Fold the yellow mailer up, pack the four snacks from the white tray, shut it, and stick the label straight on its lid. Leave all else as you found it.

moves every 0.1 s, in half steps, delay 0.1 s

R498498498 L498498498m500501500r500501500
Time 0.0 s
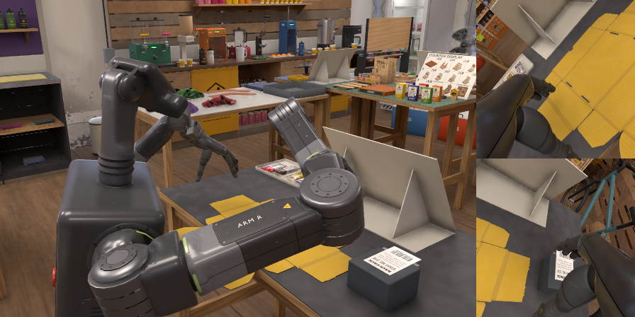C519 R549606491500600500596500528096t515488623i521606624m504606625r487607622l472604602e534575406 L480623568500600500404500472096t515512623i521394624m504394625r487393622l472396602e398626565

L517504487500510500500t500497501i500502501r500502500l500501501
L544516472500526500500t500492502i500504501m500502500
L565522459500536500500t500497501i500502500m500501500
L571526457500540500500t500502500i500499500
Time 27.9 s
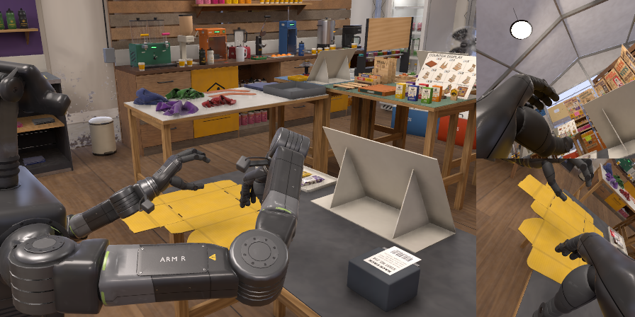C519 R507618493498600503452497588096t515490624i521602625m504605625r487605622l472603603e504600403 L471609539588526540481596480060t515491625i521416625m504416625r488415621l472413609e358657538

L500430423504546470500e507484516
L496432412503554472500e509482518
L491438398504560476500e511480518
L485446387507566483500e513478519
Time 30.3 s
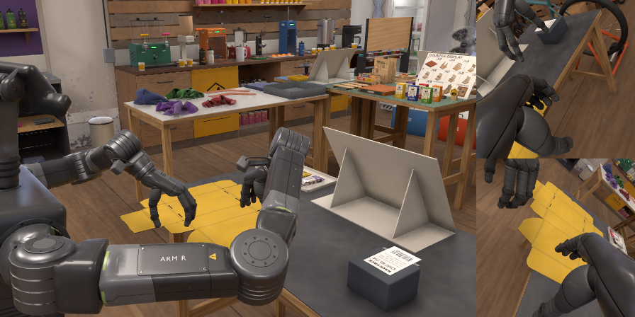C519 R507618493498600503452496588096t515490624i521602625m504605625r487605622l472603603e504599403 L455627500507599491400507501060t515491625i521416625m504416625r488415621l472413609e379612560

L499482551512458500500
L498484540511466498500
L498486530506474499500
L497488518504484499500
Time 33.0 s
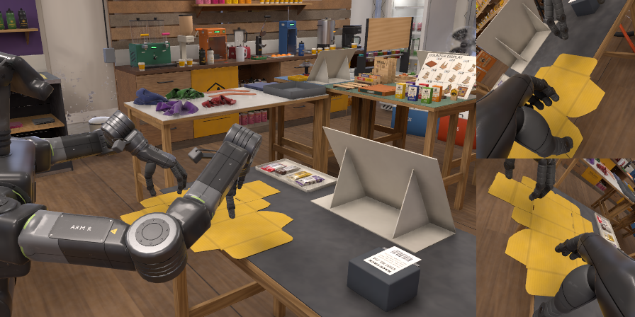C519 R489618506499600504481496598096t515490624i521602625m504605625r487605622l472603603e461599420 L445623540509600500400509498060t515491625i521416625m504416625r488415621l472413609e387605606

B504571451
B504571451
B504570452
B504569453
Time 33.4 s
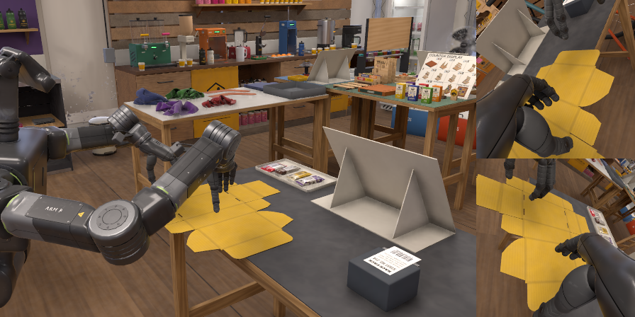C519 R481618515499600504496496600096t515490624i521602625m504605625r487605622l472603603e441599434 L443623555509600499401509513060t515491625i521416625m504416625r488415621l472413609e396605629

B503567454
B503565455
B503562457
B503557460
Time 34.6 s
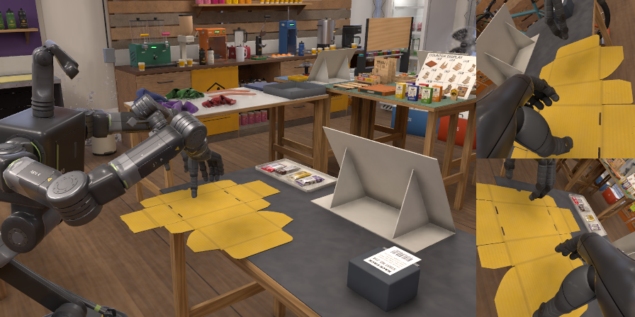C519 R470618536501600503527497596096t515490624i521602625m504605625r487605622l472603603e406599473 L447623587508600496410509543060t515491625i521416625m504416625r488415621l472413609e426605672

B500506496
B500504497
B499507494
B499514488
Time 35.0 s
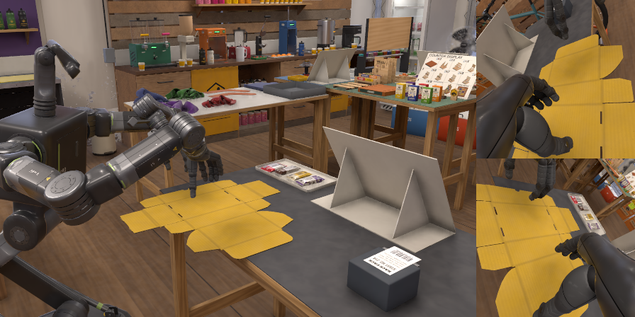C519 R470618536501600504528496596096t515490624i521602625m504605625r487605622l472603603e404599475 L447623587508600496411509545060t515491625i521416625m504416625r488415621l472413609e428605674

B498522482
B498529477
B497535472
B497541467
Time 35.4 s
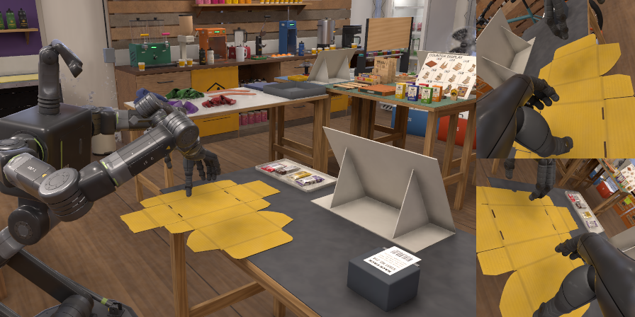C519 R467618539501600504534496594096t515490624i521602625m504605625r487605622l472603603e399599481 L447623591507600495414509550060t515491625i521416625m504416625r488415621l472413609e433605678

B497547462
B497551458
B497556454
B497560451
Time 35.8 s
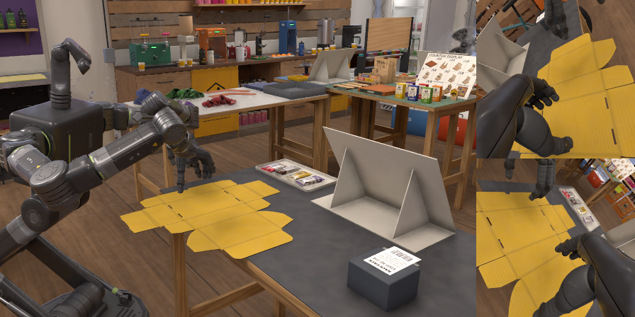C519 R462618544501600503545496589096t515490624i521602625m504605625r487605622l472603603e388599494 L449623598507600495421509560060t515491625i521416625m504416625r488415621l472413609e444605686

B497564447
B497566446
B497568444
B497571442
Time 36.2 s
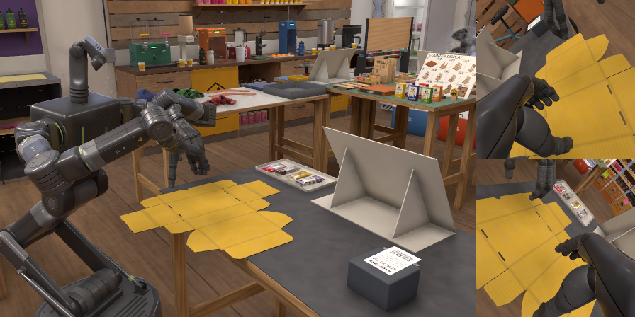C519 R457618552502600503559496581096t515490624i521602625m504605625r487605622l472603603e375599514 L452623608506600494431509572060t515491625i521416625m504416625r488415621l472413609e461605695

B497570442
B497570443
B497571442
B497569443
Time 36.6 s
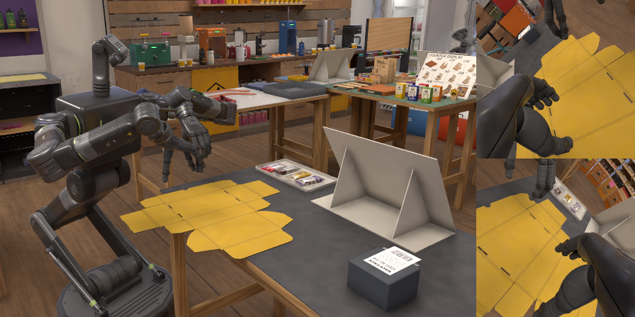C519 R452618562502600503572496569096t515490624i521602625m504605625r487605622l472603603e366599539 L458623618505600493445509583060t515491625i521416625m504416625r488415621l472413609e482605702

B497567445
B497563448
B497560451
B497555455
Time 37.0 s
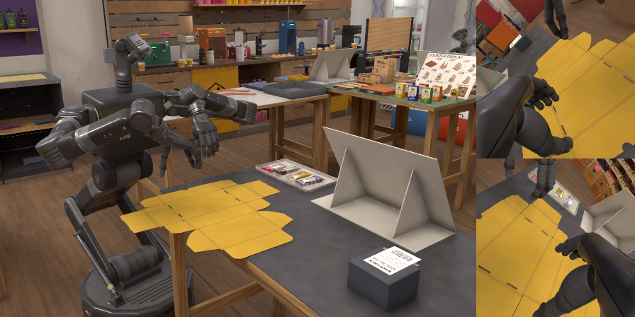C519 R450618572503600502583497556096t515490624i521602625m504605625r487605622l472603603e360599564 L465623626503600492460509591060t515491625i521416625m504416625r488415621l472413609e503605704

B497551458
B497547461
B497541467
B497535472
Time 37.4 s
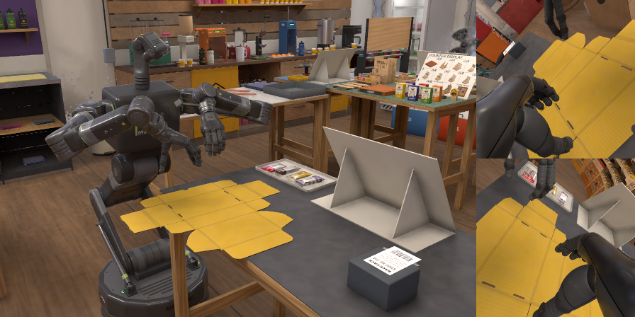C519 R449618580503600502589496545096t515490624i521602625m504605625r487605622l472603603e359599584 L470623631502600492472509595060t515491625i521416625m504416625r488415621l472413609e519605704

B498528477
B498521482
B499514488
B499507494
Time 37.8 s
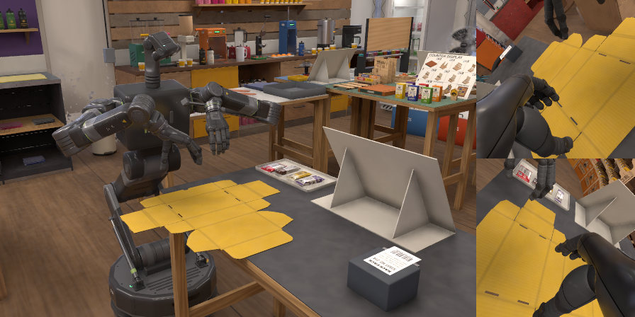C519 R449618584503600502592497539096t515490624i521602625m504605625r487605622l472603603e360599595 L474623634501600491478509597060t515491625i521416625m504416625r488415621l472413609e528605703

hold
hold
hold
hold
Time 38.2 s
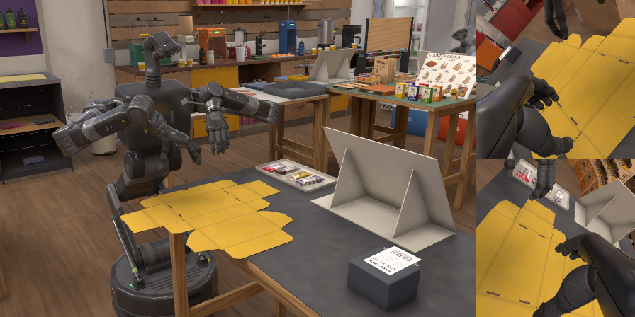C519 R449618584503600502592496539096t515490624i521602625m504605625r487605622l472603603e360599596 L474623634502600491479509597060t515491625i521416625m504416625r488415621l472413609e529605703

hold
hold
Lt500502500i499497501m500505499r500501500
Lt500509501i497490501m500521489r500515496l501506500
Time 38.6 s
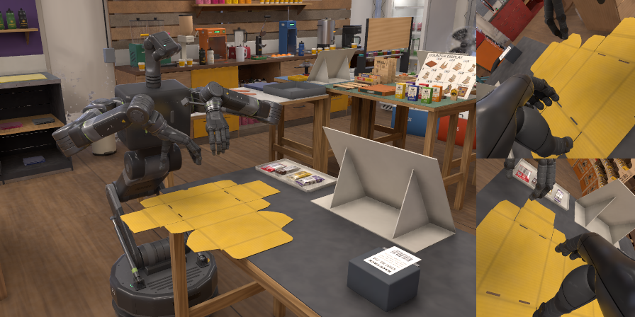C519 R449618584503600502592496539096t515490624i521602625m504605625r487605622l472603603e360599596 L474623634502600491478509597060t515491625i521416625m504416625r488415621l472413609e529605703

Lt500516500i495484500m501534472r501538478l504532494
Lt500518498i495484497m502532457r502540459l507547473
Li497490497m502518466r503526457l505537455
Lm501506483r502508471l502515460
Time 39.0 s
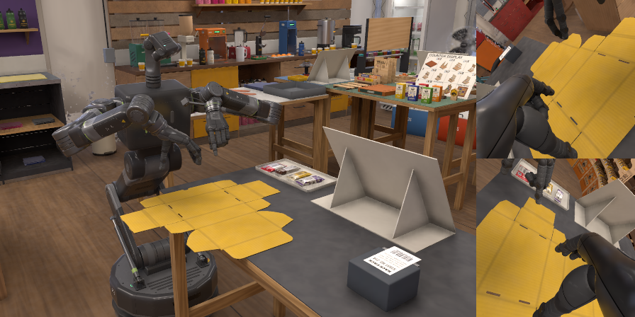C519 R449618584503600502592496539096t515490624i521602625m504605625r487605622l472603603e360599596 L474623634502600491478509597067t515508624i516399625m506454588r489457589l478456593e529605703

Lm500502493r500501488l500501480
Lm500500495r500501494l500498493
Lm500500496r500500498l501500498
Lr500500498l501500498
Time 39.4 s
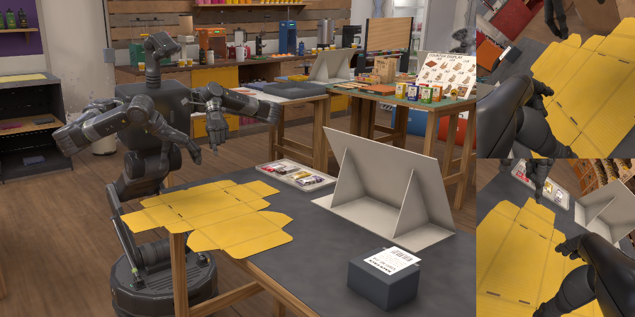C519 R449618584503600502592496539096t515490624i521602625m504605625r487605622l472603603e360599596 L474623634502600491478509597069t515512623i515399625m506456575r490461569l479461561e529605703

R507506505500498500500 L496502501t500492501i499503500r500499498l500499499
R528534515500492500500 L484518499t500486501i499508500l500499499
R548562525500486500500 L474532497t501486499i500509500
R558578529498484502500 L470540496t500488493i500506498
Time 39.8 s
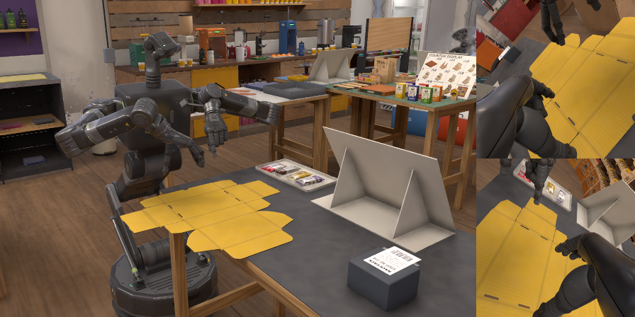C519 R452623586503600502591496542096t515490624i521602625m504605625r487605622l472603603e362601596 L472625633502600492479509597055t515501624i515406626m506457575r490460567l479461560e529606702

R552582526498484502500 L470538496t500488486i500508490
R542586526498486502500 L468540498t501489485i501512483
R532590522498490502500e527538509 L468538498t500495491i501511484
R525594519498494502500e523536508 L468540496t500496495i500503493
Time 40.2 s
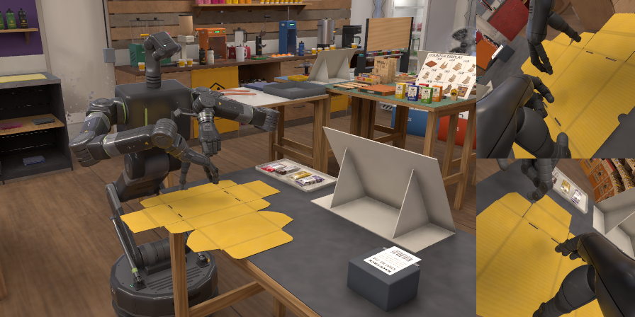C519 R463641591501600501586498551096t515490624i521602625m504605625r487605622l472603603e371609598 L466634632502600492478509597032t516486610i516420613m506457575r490460566l479461560e526611698

R520586514498496502500 L470540496t499500500i499499500
R511560508 L470538496t500495499i500504500m500500498r500500498l500500499
R503536505 L468538496t501499499i501502498m500500499r500500499
R498522502 L468538496t501496499i501504499m500500499r500500499
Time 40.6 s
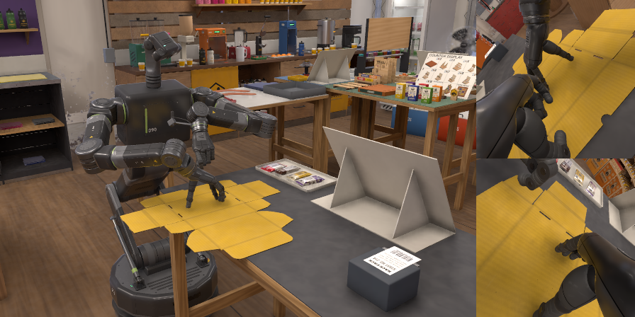C519 R466656593500600500584500554096t515490624i521602625m504605625r487605622l472603603e374616600 L459642631502600491478509597027t516482608i516424609m506456573r490460566l479461559e522616694

R498522502 L470538496t500500499i500499499
R498528502 L470540496t500501500m500500501r500500501l500500501e481520484
R498532502499500504500 L474536495
R498532502 L484520497t500501500
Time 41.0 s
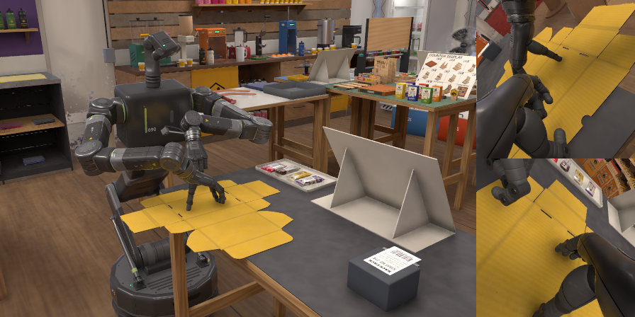C519 R466658593503600500584497553096t515488623i521602625m504604624r487605622l472603603e374618600 L453651630502600491479509597027t516482607i516424607m506457574r490460566l479461559e518621691

Ri500503499 L496506499
Rt500502501m499501502
Rt500503501m499502502
Ri500502499
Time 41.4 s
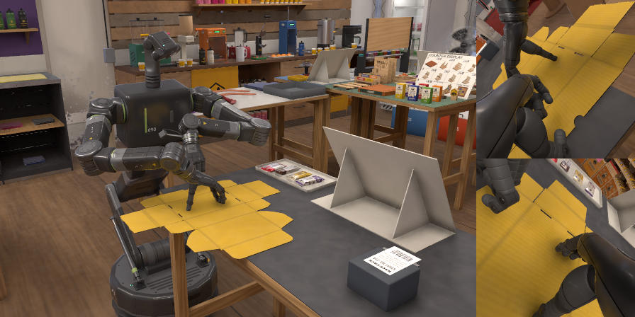C519 R467658593503600500584497553096t515487623i521604625m505603624r487605622l472603603e374618600 L451653630502600491478509597027t516482607i516424607m506457574r490460566l479461560e517623690

Rt500504501i500501500m499503503
Ri500501500 L502498498
Ri500501500 L505498497
Rt500504501
Rm498503501
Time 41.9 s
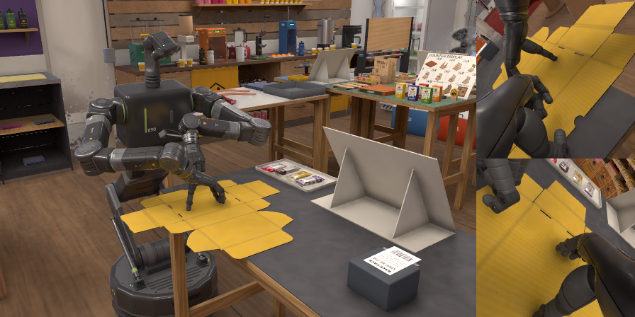C519 R466658593504600500584496553096t515488623i521604625m505603625r487605622l472603603e374618600 L451652630502600491479509597027t516482607i516424607m506457574r490460566l479461560e517623690

Rt500505502
hold
Rm498504501
Rt500506501 L502520500504500501500
R498534502 L500550502506500501500
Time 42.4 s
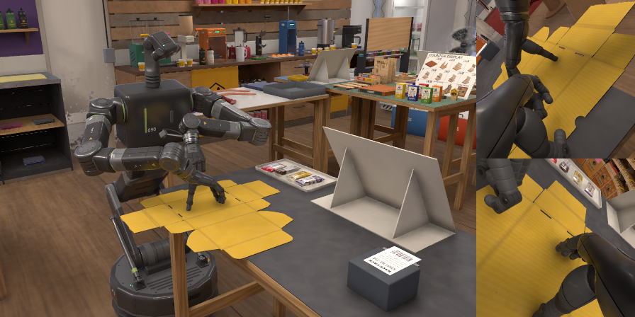C519 R466658593504600500584497553096t515489623i521604625m504604625r487605622l472603603e374618600 L452652630502600491478509597027t516482607i516424607m506457574r490460566l479461560e517622690

L500556502
L502540502
L507520495498500500500
Rt500507502m498504502 L510508490
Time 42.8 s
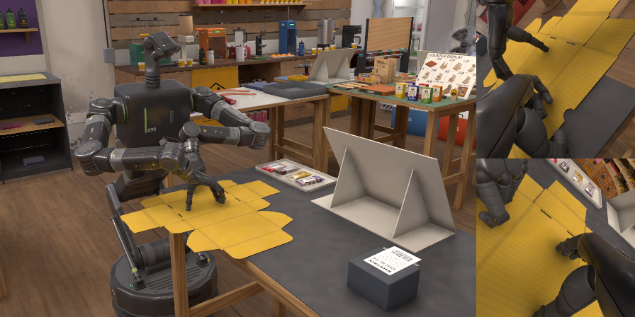C519 R466658593504600500584497554096t515488623i521604625m504604625r487605622l472603603e374618600 L451662630501600494478506597027t516482607i516424607m506457574r490460566l479461560e516627692

Rt500506501 L513504486
Rt500505501m498504501 L513504484
L510504488
Rt501505501
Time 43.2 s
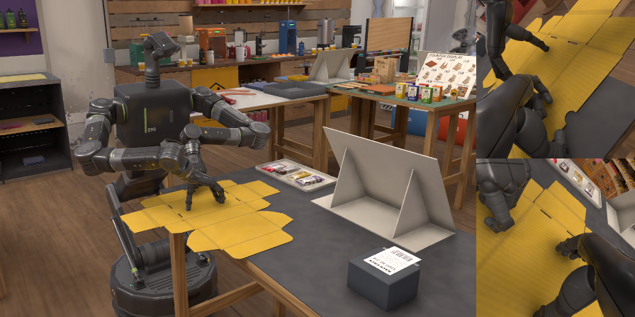C519 R466658593504600500584496553096t515489623i521604625m504605626r487605622l472603603e374618600 L452662628502600494479507597028t516483607i516424607m506457574r490460566l479461560e516628693

L508504491
Lt499498499
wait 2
Rt502504501 L507506493t498497499
L507506495496500499500
L507498497484500497500e506500509
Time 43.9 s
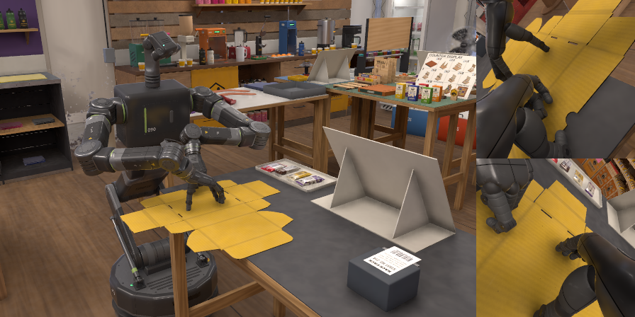C519 R466658593504600500584497554096t514490623i521604625m504605625r487605622l472603603e374618600 L453662628502600494479507598029t517484607i516424607m506457574r490460566l479461560e516627693

L507490497471498494500t498497498
L507486497463498493500
R500534502 L504484499461500491500t498496498
Rt502504501 L504482499461500491500
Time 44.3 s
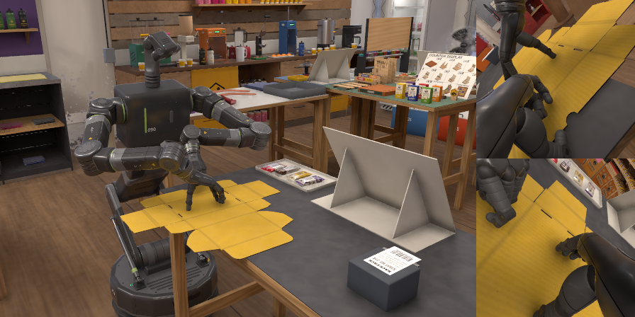C519 R466658593504600500584497554096t515489623i521604625m504605625r487605622l472603603e374618600 L453661628505597477479523595029t517484607i516424607m506457574r490460566l479461560e517629695

Rm499503501 L505482497461500493500
L505482497463500493500e505512519
Rt503504501 L507482495469500494500e504506513
Rm499502501 L508478491478500496500
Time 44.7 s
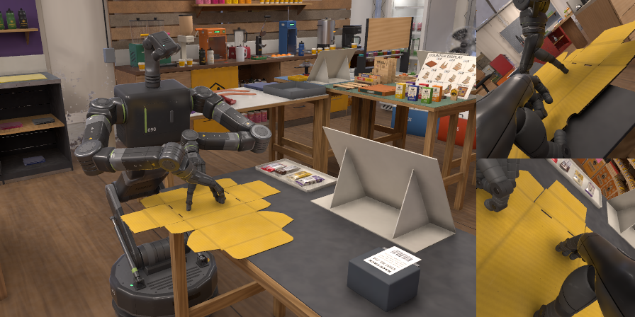C519 R466658593504600500584497554096t514490623i521604625m504605625r487605622l472603603e374618600 L453657628510587453481549585028t516483607i516424607m506457574r490460566l479461560e518633699

L510478488488500498500
L511472484
L514468482500498500500
Rt504504501 L517462473504498501500
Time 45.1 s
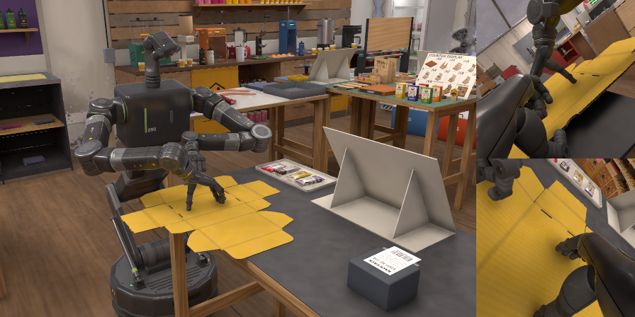C519 R466658592504600500584497554096t514490623i521604625m504605625r487605622l472603603e374618600 L453653627512582444483557580027t516482606i516424607m506457574r490460566l479461560e519633700

L523460464508500501500e511458484
L529464457514500503500
L535472454516496503500
Rm500502501 L547488458517490505500
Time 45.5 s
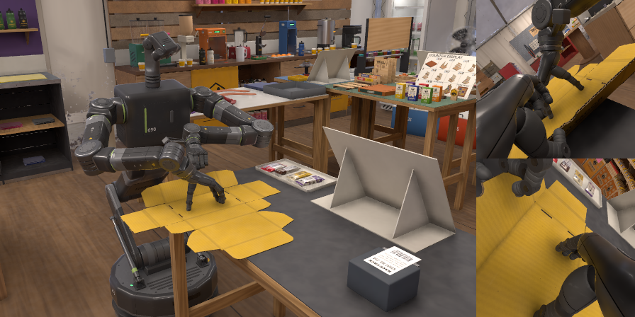C519 R466658592504600500584497554096t514490623i521604625m504605625r487605622l472603603e374618600 L456645622511585449482552584026t516481606i516424607m506457574r490460566l479461560e520626697

L557500466517484505500t499500499
Rm499501501 L566502474515478505500t499500500e509480504
Rm499501501 L568500476511476504500t499501500e508480501
L567500478509476504500t498501500
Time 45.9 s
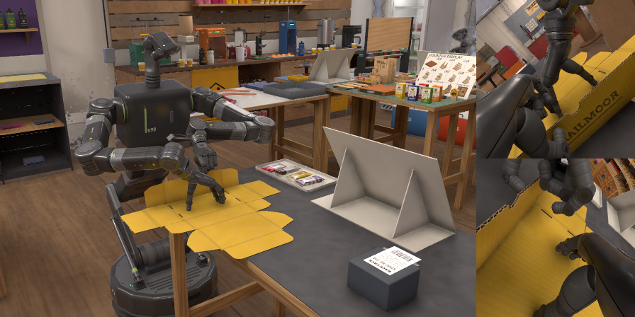C519 R466658592503600500584497554096t515490623i521604625m504605625r487605622l472603603e374618600 L466645616512591461472541587026t516481606i516424607m506457574r490460566l479461560e522621696

L567506478509476504500
Rt504504501 L563512477509478504500
Rm499500501 L559520477509480504500
L551528477509484506500t499500500
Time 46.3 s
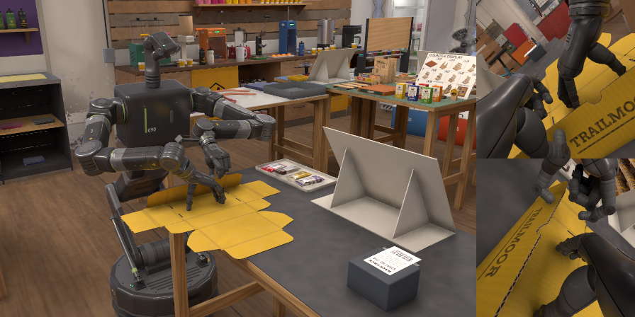C519 R466658592503600500584497554096t515490623i521604625m504605625r487605622l472603603e374618600 L479646612515594470457534583027t516482606i516424607m506457574r490460566l479461560e522620696

L543530480509488506500
Rm499500502 L527520487
hold
Rm502499502
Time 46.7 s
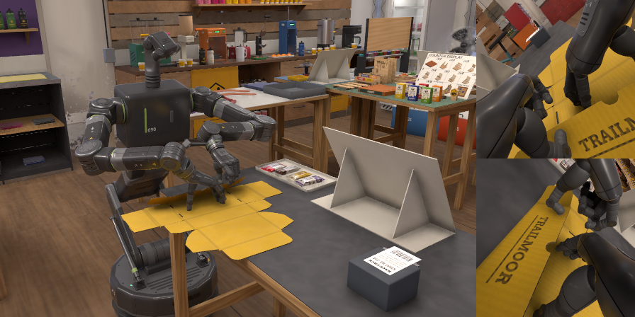C519 R467658592503600499585498553096t515491623i521604625m502606625r487605622l472603603e374618600 L485650609514596476448527581028t517483607i516424607m506457574r490460566l479461560e522620696

Rm503499502
Rm503498502
Rm504498502
Lt497499499
hold
Rm504497502
hold
Rm505497502
Rm505496502
Lt496499499
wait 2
Rm505495502
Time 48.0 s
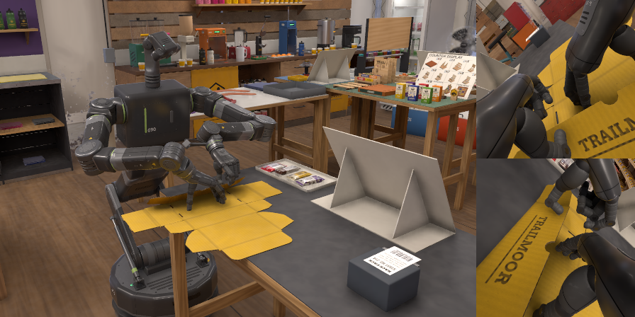C519 R467658592504600499585497552096t516491623i521604625m504606625r487605622l472603603e374618600 L485650609514596477448527581028t516483607i516424607m506457574r490460566l479461560e522621696

Lt496499500
hold
Rt503503500
Rm505494501
Lt496498499
Rt504503501
Rt503504501m504493502
Rt503504501
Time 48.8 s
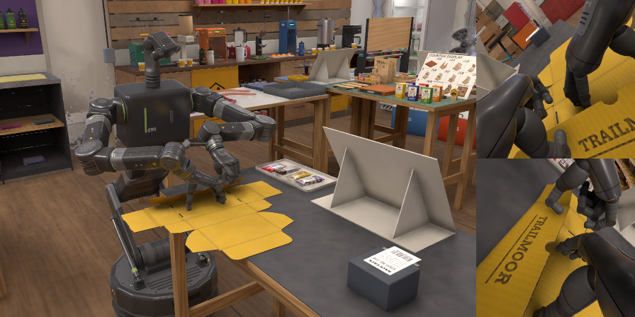C519 R467658592503600499585498553096t515490623i521604625m505606624r487605622l472603603e374618600 L485650609514596477448527581028t516483606i516424607m506457574r490460566l479461560e522621696

Rt503504501
Rm503493503
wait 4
Rm503493502
Rm503492502
hold
Rm502492502
Lt496498500
hold
Rt503504501
hold
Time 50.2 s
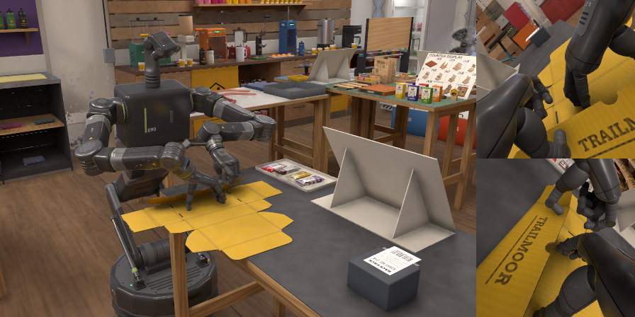C519 R467658592504600500585497553096t515489622i521604625m504605625r487605622l472603603e374618600 L485650609514596477448527581028t516483606i516424607m506457574r490460566l479461560e522621696

hold
hold
Rm503492502
hold
Rm503491502
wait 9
Lt496498499
hold
Rm502491503
hold
hold
hold
hold
Rm503491502
hold
hold
hold
Rm503491501
hold
hold
Lt497498500
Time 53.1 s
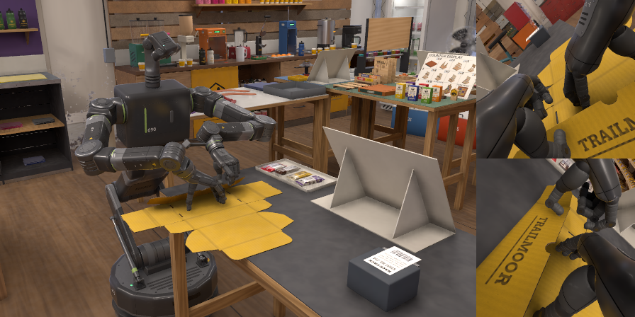C519 R467658592503600499585497553096t515489622i521604625m504605625r487605622l472603603e374618600 L485650609514596477448527581027t516483606i516424607m506457574r490460566l479461560e522621696

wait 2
L513482507504504501500e512480510
Rm503490503 L514454521509510504500t496498500e523462519
L511434537509516506500
L502436553509520506500t499500500
